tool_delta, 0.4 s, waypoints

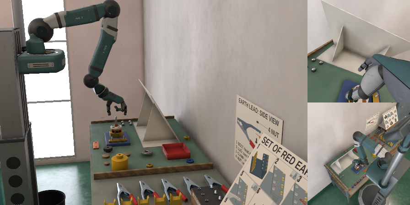R -200 544 1884, 1 95 30, 100 -1 -3, 45, tips 15 5 125, 15 87 126, 6 43 74. Base. Camera 685, 0 25 97, 100 1 0

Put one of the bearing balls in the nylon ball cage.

R563503540508491470476t500516500i500481500m500500501 B500500500
